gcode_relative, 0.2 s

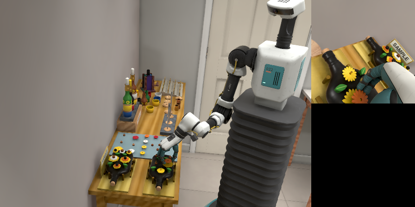R 426 -330 92, 0 0 -100, 77 -63 0, 32, tips 15 23 124, 24 70 125, 7 71 125, -10 43 56, -22 41 51. Base. Camera 1440 233 977, -75 -48 -45, -55 83 4

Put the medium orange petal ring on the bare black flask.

G91 G1 X0.3 Y0.3 Z-2.4 A0.0 B0.0 C0.0 S17.6
